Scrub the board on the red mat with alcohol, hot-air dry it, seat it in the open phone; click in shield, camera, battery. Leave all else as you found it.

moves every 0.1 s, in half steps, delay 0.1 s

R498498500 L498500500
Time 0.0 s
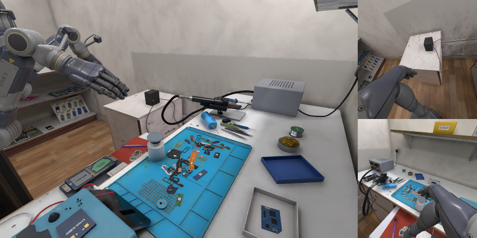C527 R444539385533585541589487457096t515488623i521606624m504606625r487607622l472604602e358562363 L398550472518597483499482402096t515512623i521394624m504394625r487393622l472396602e340538409

B501501498
B503503491
B506506482
B509509473
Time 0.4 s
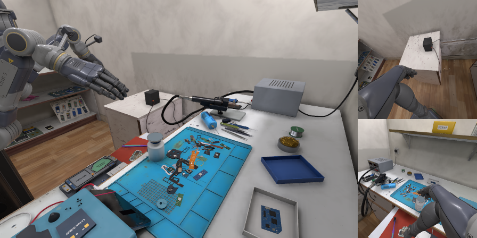C527 R444539383534585540588487454096t515488623i521606624m504606625r487607622l472604602e358562364 L401550471517597482497483402096t515512623i521394624m504394625r487393622l472396602e341538410

B511512465
B514514457
B517516450
B519518444
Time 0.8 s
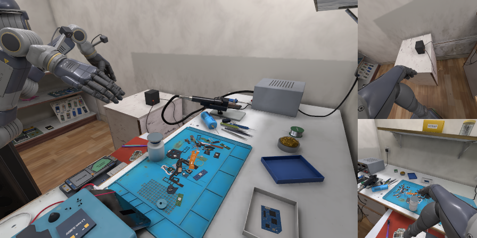C527 R444539376539585536581487443096t515488623i521606624m504606625r487607622l472604602e355562368 L412550469515597480484482403096t515512623i521394624m504394625r487393622l472396602e345538416

B521520438
B523522432
B525523428
B526524425
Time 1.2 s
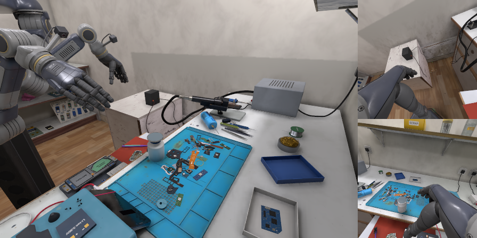C527 R441539364545585527568487428096t515488623i521606624m504606625r487607622l472604602e353562374 L428550461510597477464482408096t515512623i521394624m504394625r487393622l472396602e352538423

B526525423
B527525421
B528525420
B527525421
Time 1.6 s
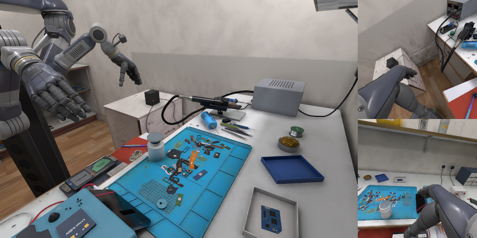C527 R434539351551585515548487413096t515488623i521606624m504606625r487607622l472604602e351562382 L446550448505597475443482420096t515512623i521394624m504394625r487393622l472396602e363538430

B526525422
B526524425
B525523428
B523522433
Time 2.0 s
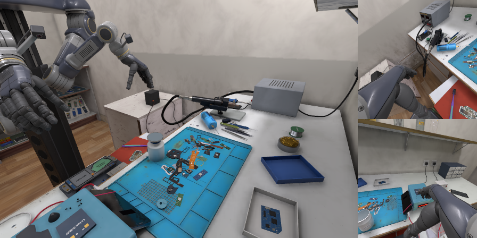C527 R425539340553585503527487405096t515488623i521606624m504606625r487607622l472604602e351562390 L459550432499597475426482435096t515512623i521394624m504394625r487393622l472396602e374538433

B521520438
B519518444
B516516451
B513514458
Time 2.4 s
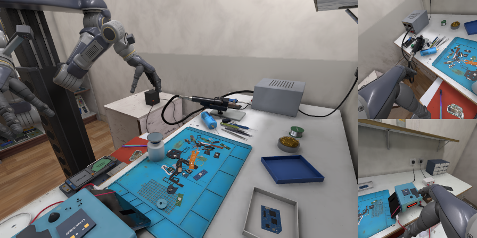C527 R416539333552585493508487401096t515488623i521606624m504606625r487607622l472604602e353562396 L467550417494597476415482451096t515512623i521394624m504394625r487393622l472396602e383538435

B511511466
B509509474
L498498502 B506506482
B503503491
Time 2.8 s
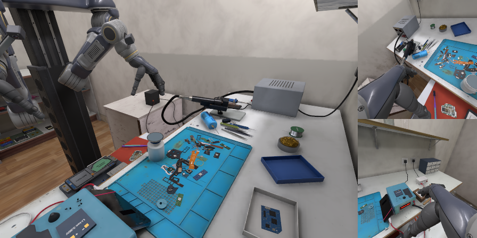C527 R412539331551585489501487401096t515488623i521606624m504606625r487607622l472604602e354562398 L469550411492597476412482457096t515512623i521394624m504394625r487393622l472396602e387538435

hold
hold
hold
hold
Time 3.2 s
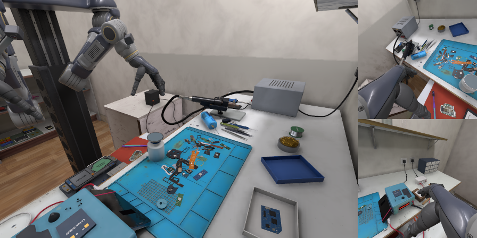C527 R412539331552585489500487401096t515488623i521606624m504606625r487607622l472604602e354562398 L469550411492597476411482457096t515512623i521394624m504394625r487393622l472396602e387538435

hold
R500504502e500506500 L500504502
R498516502e500518500 L498518502e500518500
R498532504e498532502 L498534502e500534502
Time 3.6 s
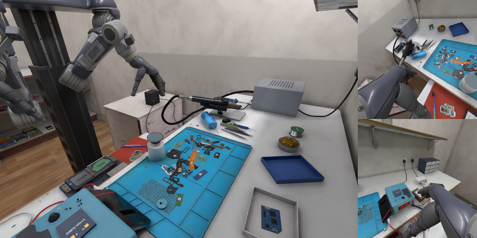C527 R412542331552585489500487401096t515488623i521606624m504606625r487607622l472604602e354564399 L469553411492597476411482457096t515512623i521394624m504394625r487393622l472396602e387540435

R498546504e495540509 L498544502e500544504
R500552502e491542513 L500550502e501548506
R500544502e496540504 L500544502e500542502
R500538502e500540498 L498538502e500538500
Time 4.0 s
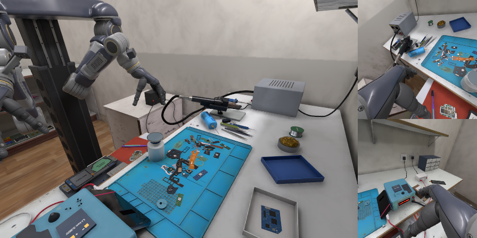C527 R412552331551585489500487401096t515488623i521606624m504606625r487607622l472604602e352573401 L469563411492597476411482457096t515512623i521394624m504394625r487393622l472396602e387550436

R498534502e503540494 L498534502e500536496
R498524502e512540483 L500524502e501530490
hold
hold
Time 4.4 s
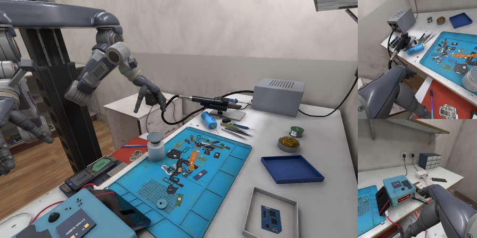C527 R412557331551585489500487401096t515488623i521606624m504606625r487607622l472604602e354580398 L469568411492597476411482457096t515512623i521394624m504394625r487393622l472396602e387556434

L498500504
hold
hold
hold
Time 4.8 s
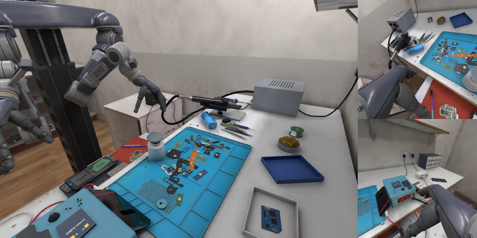C527 R412557331552585489500487401096t515488623i521606624m504606625r487607622l472604602e354580399 L469568411492597476411482457096t515512623i521394624m504394625r487393622l472396602e387556435

Ri499500500m500490500r500497501
Ri497500500m500466493r500476499l501488505
Ri495500500m501445471r501442481l505457504
Ri495500500m502450457r502439455l507437481
Rm502472461r502461450l505449456
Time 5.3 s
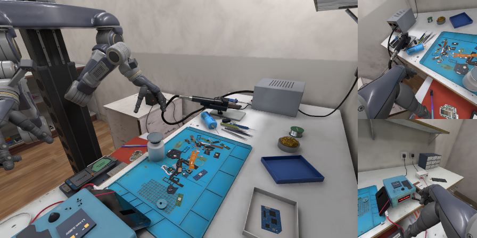C527 R412557331551585489500487401075t515488623i517605624m505552600r488551604l476562606e354580399 L469568411492597476411482457096t515512623i521394624m504394625r487393622l472396602e387556435

Rm501491479l503476457
Rm501498492r501499488
Rm500500494l500501491
Rr501500498l500501497
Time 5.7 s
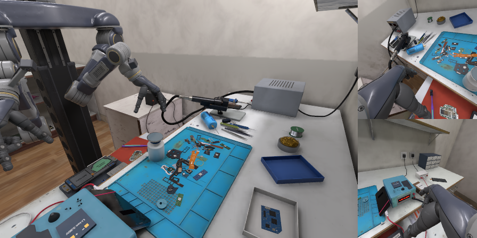C527 R412557331551585489500487401072t515488623i515605624m506544576r490540570l478538561e354580399 L469568411492597476411482457096t515512623i521394624m504394625r487393622l472396602e387556435

Rm500500497r500500498l500501497
Rr500500496
hold
Li501500500m501500500r500516501l500505502
Li502500500r500544493l502529507
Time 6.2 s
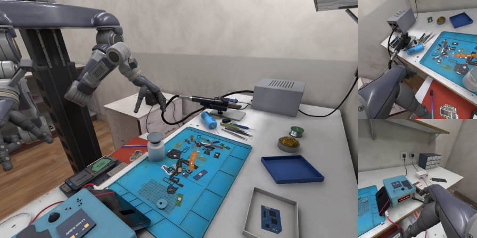C527 R412557331551585489500487401072t515488623i515605624m506544574r490540566l478539560e354580399 L469568411492597476411482457096t515512623i522394624m504394625r487402623l472399604e387556435

Lm502500500r502563465l506558492
Li502500500r503549448l507559464
Lr502521456l505535455
Lr501504479l501508465
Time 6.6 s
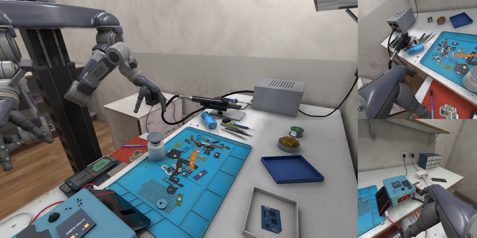C527 R412557331551585489500487401072t515488623i515605624m506544574r490540566l478539560e354580399 L469568411492597476411482457096t515512623i524395624m506394625r490459572l479462569e387556435

Lr500500496l500500488
Lr500500498l501500498
Lr500500496l501500497
Lr500500498l501500498
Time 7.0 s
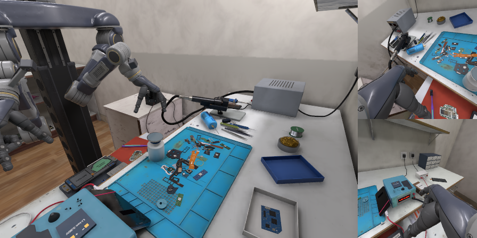C527 R412557331551585489500487401072t515488623i515605624m506544574r490540566l478539560e354580399 L469568411492597476411482457096t515512623i524395624m506394625r490460568l479461561e387556435

R503500508498494500500t500507502i500487502 L500496502498506498500t500493501i500510501m500508500r500500497l500499497
R508504519492480503500t500512501i500483498 L502492502495520492500t500488501i500515501m500512500r500500499
R511508529489470505500t500511501i500484496 L502488504495530489500t500488501i500514500m500512500
R511510531489466505500t500510499i500488487 L503486506493534489500t500487500i500511500m500512500
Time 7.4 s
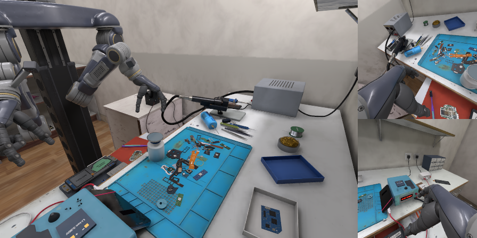C527 R414558334551586492514482403053t515498625i515588623m506544574r490540566l478539560e351579403 L470567411494597475406486470080t515502624i524409625m506405625r490460566l479461559e387558437

R513510531488466503500t500509495i501488485 L502488504493534489500t500487500i500512500m500512500
R513510531488468503500t500511488i501489488 L504490504493534487500t500487500i500513500m500512500
R513510531489468505500t500512483i501490494 L504488504493534489500t500487500i500512500m500512500
R513510529489466505500t501510487i501491499 L504488504493532489500t500489500i500512500m500512500
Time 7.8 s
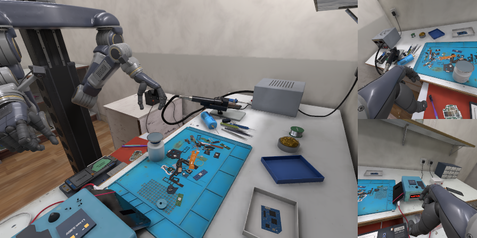C527 R417561342549587498542474413029t516514611i517573608m506544574r490540566l478539560e346578409 L471564411495596471400495499047t515485624i524425625m506421625r490460566l479461559e389563442

R513512529489466505500t501512493i501495500 L504488504491532489500t500490500i500511500m500512500
R513512531489466505500t501511497i500495500 L502488504491534489500t500491500i500505500m500511500
R513510531488466503500t501510499i500497500 L502486504493532489500t500492500i500503500m500505500e515512510
R513510531488466503500t500502499i501494498m500500499r500501499l501500499e503500508 L504486504493532487500t500497500i500501500m500504500e517510506
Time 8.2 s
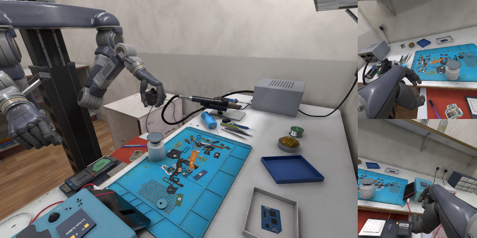C527 R420564348546589502564469430014t517526606i517567608m506544574r490540566l478539560e345577412 L472561411496594466403504524027t515474624i524433625m506432625r490460566l479461559e393566446

R511510531489468505500t500496500i500498500m500500501r500501500l501500500 L504488504493534487500i500502500
R513510531489468505500t500501500m500500501 L502488504493534489500t501493498i499505499m500505498r500500498l500500499
R513510531490466505500m500500501 L502488504493532489500t500499500i500501500m501500500r500500499l500501500
R513510531490466505500 L504488504493532489500i500499500m500499500r500499500
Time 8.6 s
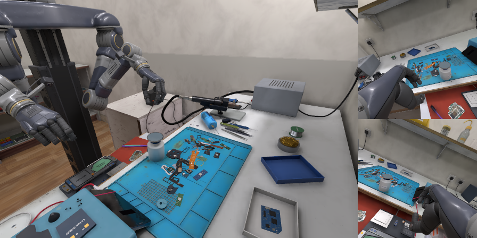C527 R422566354541591505579467448013t517526607i517565608m506543575r490541566l479539559e345577412 L473559412496593463412514545020t516470624i523436625m506436624r490460565l479461559e398569446

R513510531489466505500t501504498i501495498m500500499r500500499 L502488504493534489500m500498501r500500501l500500501
R513510531489466505500t500501500i500501500r500499500 L502488502493534489500
R513510531489468505500i500501500 L504490502493532489500
R513510531489468505500 L504490502491532489500
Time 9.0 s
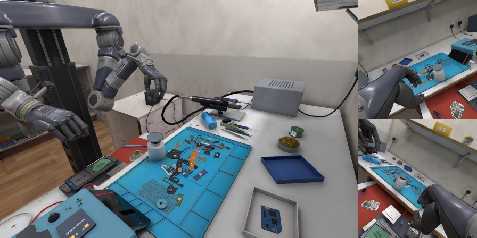C527 R425569361536593507590467473011t517528606i518565607m506543574r490540566l479539559e346578409 L474556412494591460428524565025t515473624i524434625m506434625r490460566l478461560e406570445

R513510529489466505500m500500501 L502488502491534489500
R513512531490466505500r500501500 L502488502493534489500
R513510531490468505500 L502488500493534489500e538488478
R511510531489466505500 L502488500493534489500e538490484
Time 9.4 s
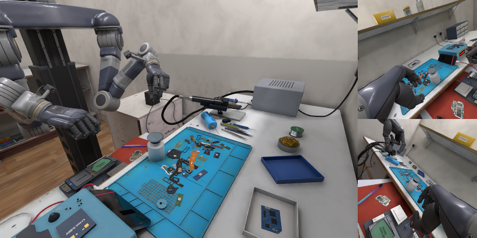C527 R429572368530595507595470503011t517528607i518566608m506543575r490540566l479539559e349579405 L474553411491589456453535581025t515473624i524434625m506434625r490460566l478461560e414568441

R511510531488466503500 L502490500493530491500e542498497
R513512531488468503500 L502490502493528495500e543506505
R513510531489468505500 L502490502492520505500e544508515
R513510531489466505500 L504490500494506521500e539512528
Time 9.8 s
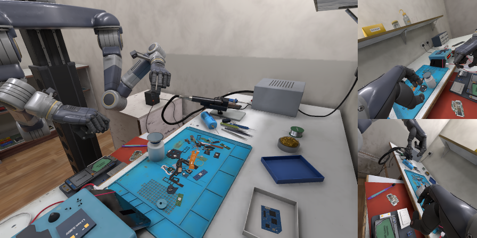C527 R431574374525597506593474527011t517528607i518566608m506543575r490540566l479539559e352580400 L475552411484588454468539586025t515473624i524434625m506434625r490460566l478461560e424569442

R513510531489466505500 L504492500498498532500e536514532
R513510531490466505500 L504492500498494536500e532510531
R513510531490468505500 L504492500498494536500e527508525
R513510531489468505500 L502492498498494536500e522506520
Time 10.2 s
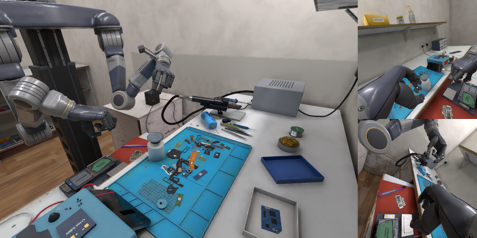C527 R435577381519598503582482555011t517528607i518566608m506543575r490540566l479539559e356580395 L475549411461579452455529584025t515473624i524434625m506434625r490460566l478461560e431571449

R511510531489466505500 L502492498498494536500e518504516
R511510531489466505500 L502494498496494535500e516502514
R513512531489468505500 L502494498496496535500e511502511
R513512531489468505500 L502494498498496534500
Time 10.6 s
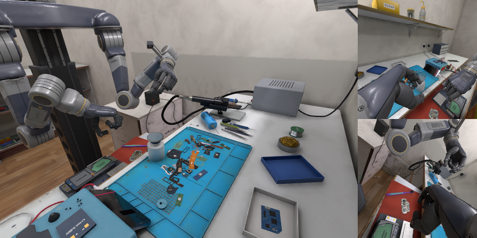C527 R437580387515599499568490573011t517528607i518566608m506543575r490540566l479539559e362580390 L475548410445566449446519582025t515473624i524434625m506434625r490460566l478461560e435572452

R514514533490466503500 L502494496498494534500e507500505
R516518534490466503500 L500494496498494534500
R520524534490468503500 L498494498498494534500e504506514
R524532536494468499500 L498494496498496536500e502508520
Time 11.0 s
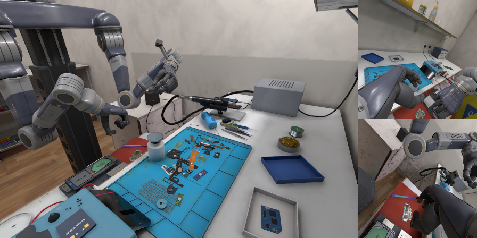C527 R441584394513599495547499588011t517528607i518566608m506543575r490540566l479539559e367579387 L475546409432548445439504579025t515473624i524434625m506434625r490460566l478461560e436572454

R528540537499466494500 L500496496498496536500e500508520
R530546537501466492500 L500496496498494534500e496508519
R532552537501466490500 L498496496498494534500e494508521
R534556538501466490500 L496496498498496534500e494508521
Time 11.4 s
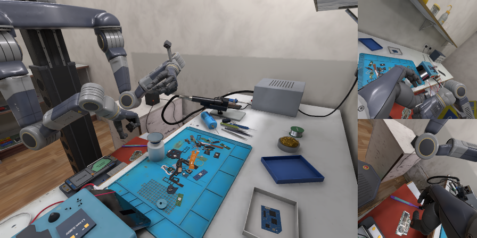C527 R450596404520598499519497598011t517528607i518566608m506543575r490540566l479539559e370578386 L475544408423524441437486577025t515473624i524434625m506434625r490460566l478461560e435574458

R532552537503468492500 L498496498498494534500e492508521
R527542529503476492500 L498496496498494536500
R518528518501484494500 L498496496498496536500
L496496496498496534500
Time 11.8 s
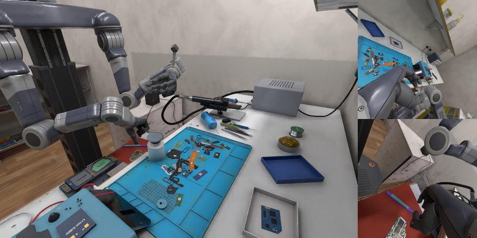C527 R455604409524597504502495600011t517528607i518566608m506543575r490540566l479539559e374577385 L475543407421504439440472575025t515473624i524434625m506434625r490460566l478461560e433575461

L496496496497496528500
R498498500
hold
hold
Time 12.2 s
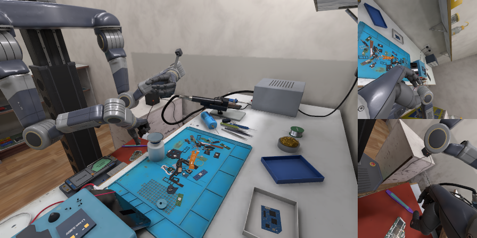C527 R455604409524597504502495600011t517528607i518566608m506543575r490540566l479539559e374577385 L474542406422493437443466575025t515473624i524434625m506434625r490460566l478461560e431576462

hold
hold
R496498500 L496498500
hold
L496498500
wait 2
R498512498
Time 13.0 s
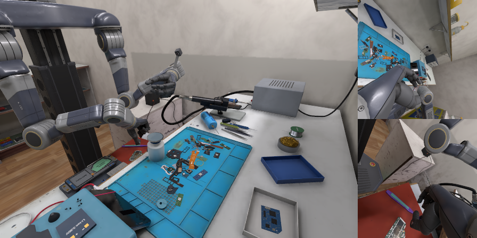C527 R455604409524597504502495600011t517528607i518566608m506543575r490540566l479539559e374577385 L474542406422493437443466575025t515473624i524434625m506434625r490460566l478461560e431576462

R498524498500498500500
R498526498
R498524498
R498520500
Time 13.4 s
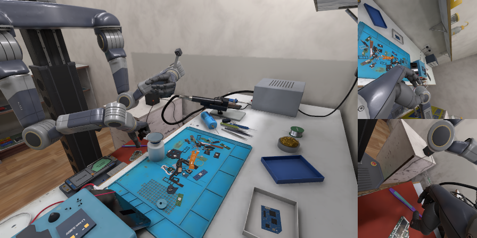C527 R455609409524597504501495600011t517528607i518566608m506543575r490540566l479539559e373578385 L474542406422493437443466575025t515473624i524434625m506434625r490460566l478461560e431576462

R498514500
R498512500
R498512500
hold
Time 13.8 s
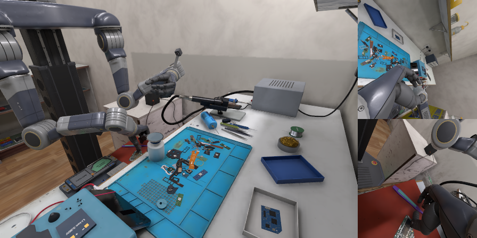C527 R455613409524597504501495600011t517528606i518566608m506543575r490540566l479539559e372578385 L474542406422493437443466575025t515473624i524434625m506434625r490460566l478461560e431576462

R498502502
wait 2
R498504502t501505500i501495500
hold
R498506502
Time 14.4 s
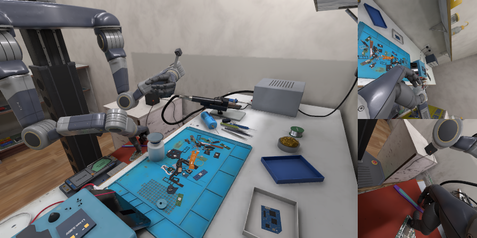C527 R455613409524597504501495600009t517529606i518564608m506543575r490540566l479539559e372578385 L474542406422493437443466575025t515473624i524434625m506434625r490460566l478461560e431576462

Ri500495500
hold
Rt500502501i500496501
Rt500503501i500496501
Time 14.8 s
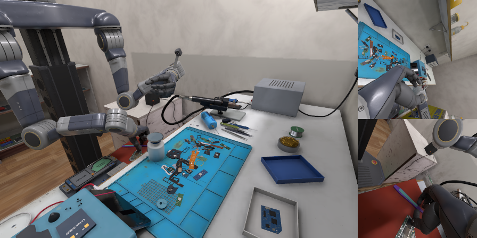C527 R455613409524597504501495600004t517532606i518559607m506543575r490540566l479539559e372578385 L474542406422493437443466575025t515473624i524434625m506434625r490460566l478461560e431576462

Rt500504501i500496501
Ri501495500
Rt501499500i500499500
Rt501503498i501496498m500500498r500500499l500500499
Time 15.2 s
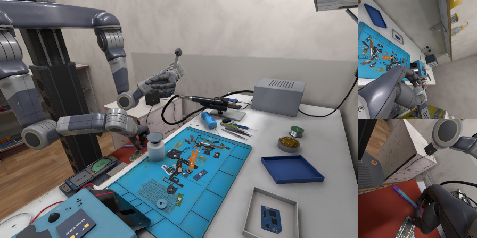C527 R455613409524597505501495600001t517534606i519557608m506543575r490540566l479539559e372578385 L474542406422493437443466575025t515473624i524434625m506434625r490460566l478461560e431576462

Rt502508495i502492495m500500497r500500497l500500497
Rt502511494i502489494m500500497
R498504498t502510495m500500497r500500497
R498502498m500500497r500500497l501501498
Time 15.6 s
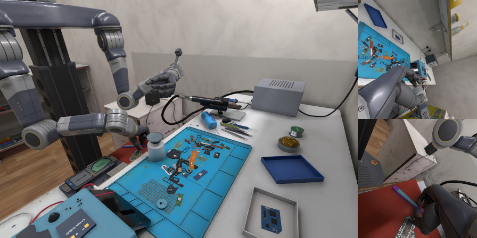C527 R455613409524597504501495600000t517535605i519557607m507544571r491540563l479539557e372578385 L474542406422493437443466575025t515473624i524434625m506434625r490460566l478461560e431576462

R498500498m500500497l501501498
R498498498m500500497r499500497l501501498
R498496500m500500497r499500497l500500498
R498492500t501509496i502491496m500500497l500500498
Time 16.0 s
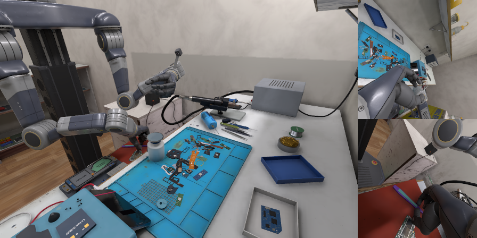C527 R455613409524597504501495600000t518535606i519557607m507544567r490540560l479540554e372578385 L474542406422493437443466575025t515473624i524434625m506434625r490460566l478461560e431576462

R496488502t500505498i501494498m500500497r500501497l500500498
R494482505t500504498i501496498m500500497l500501498
R491476507r500501498
R481464514m500501498r500501498l500501499
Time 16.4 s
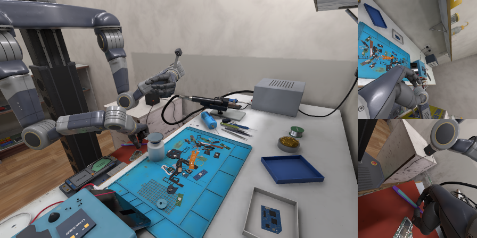C527 R454608410524597504501495600001t517534606i519556608m507544564r490541557l479541552e372578386 L474542406422493437443466575025t515473624i524434625m506434625r490460566l478461560e431576462

R474456519r500501499l500501499
R481470512
R492492505r500502499
hold
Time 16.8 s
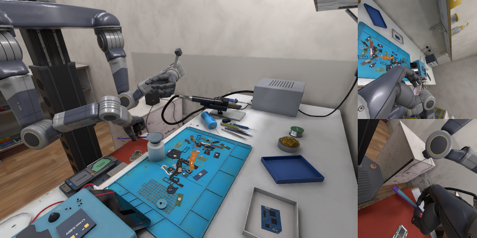C527 R451603412524597504501495600001t517534606i519556608m507545563r490543556l478542551e370578386 L474542406422493437443466575025t515473624i524434625m506434625r490460566l478461560e431576462

R498500500
R498496498500500498500
R497486494503498492500
R496472486508496485500
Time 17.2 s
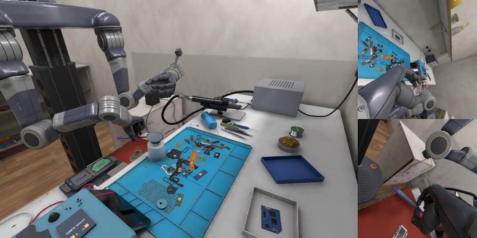C527 R451602412527596505500494600001t517534606i519556608m507545563r490543556l478542551e369578387 L474542406422493437443466575025t515473624i524434625m506434625r490460566l478461560e431576462

R496456478512496477500
R495448472515496472500
R493446473517494470500
R495444472517494470500t501506497i501494497
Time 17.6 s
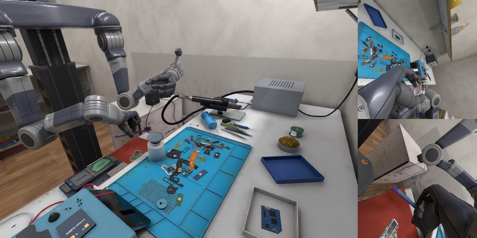C527 R450591407545588517495484599001t517534606i519556608m507545563r490543556l478542551e366579388 L474542406422493437443466575025t515473624i524434625m506434625r490460566l478461560e431576462

R497444472515494470500t501507497
R497446472515494468500t501506497
R497446474517494468500t500505497i500495497
R497446476517494470500t501506497i501494497
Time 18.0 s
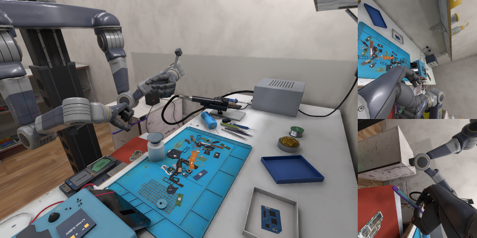C527 R451578401563572529485474595001t518534606i519556608m507545563r490543556l478542551e364579388 L474542406422493437443466575025t515473624i524434625m506434625r490460566l478461560e431576462

R500446478517494470500t501505497i501495497
R504446479517494470500t500506497i501494497
R504446481515494468500t500504498i500496498
R504448483515494468500
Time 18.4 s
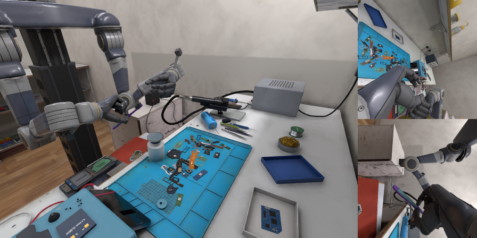C527 R452563396577548541472467590001t517534606i519556608m507545563r490543556l478542551e366579387 L474542406422493437443466575025t515473624i524434625m506434625r490460566l478461560e431576462

R506448485517494470500
R509448487517496470500
R511448491517496470500
R511446493517494468500
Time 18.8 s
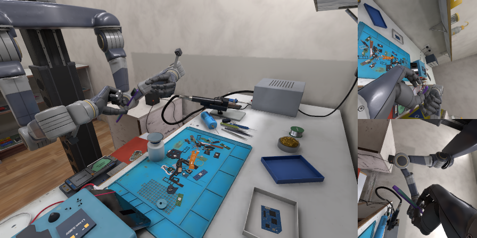C527 R454552394583526548462463585001t517534606i519556608m507545563r490543556l478542551e369578384 L474542406422493437443466575025t515473624i524434625m506434625r490460566l478461560e431576462

R513446493517494468500
R513448493517494468500 L496500500
R513448495517494470500 L487498493
R513448495515496470500 L478498484
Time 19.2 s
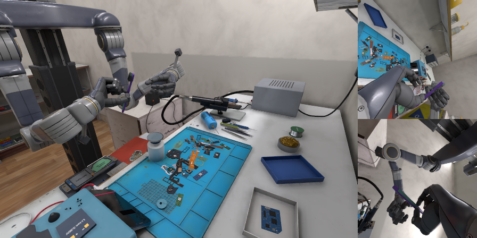C527 R458538392584496554448464577001t517534606i519556608m507545563r490543556l478542551e373577382 L472542405422493437443466574025t515473624i524434625m506434625r490460566l478461560e430576463

R510458495511496475500 L472498481
R506468497510496481500 L474496481
R504482500 L483498490
R500494500502500498500 L494500499
